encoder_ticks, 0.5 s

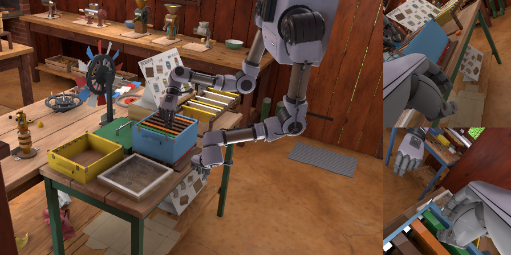R joints 5 -1 94 40 -87 -73, 437 -142 208, 3 9 -100, 25 96 10, 23, tips 15 28 124, 22 66 125, 5 66 125, -11 40 66, -27 37 59. L joints -12 -8 88 40 -72 -92, 290 80 84, 3 -15 -99, -20 97 -15, 23, tips 15 -28 124, 22 -66 125, 5 -66 125, -11 -40 66, -27 -38 59. Torso joints 788. Base. Camera 461 1343 962, -7 -89 -46, -100 4 8
2110,2036,3120,2501,1057,1217,23,15,28,124,22,66,125,5,66,125,-11,40,66,-27,37,59,1908,1959,3052,2498,1231,998,23,15,-28,124,22,-66,125,5,-66,125,-11,-40,66,-27,-38,59,788,0,0,2048

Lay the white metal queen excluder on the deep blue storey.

2111,2038,3119,2503,1057,1217,23,15,28,124,22,66,125,5,66,125,-11,40,66,-27,37,59,1914,1954,3029,2498,1236,982,23,14,-28,124,22,-66,125,5,-66,125,-12,-41,65,-27,-38,59,788,0,0,2048
